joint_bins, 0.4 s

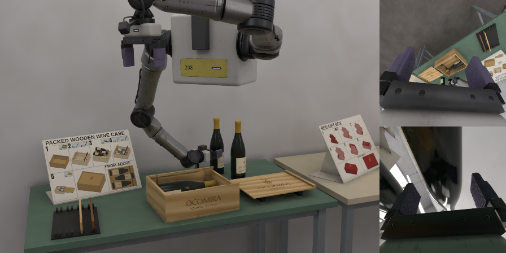R joints -12 31 -113 68 102 -53 32, -374 -223 128, -98 19 0, -19 -98 0, 94. L joints 105 22 -91 74 102 -98 52, 607 110 663, 0 0 -100, 0 -100 0, 94. Torso joints 694. Base. Camera 1602 873 748, -83 -52 -21, -52 85 -2

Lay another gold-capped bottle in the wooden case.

120 120 124 115 130 136 124 238 128 128 128 128 128 128 128 255 128 128 128 128
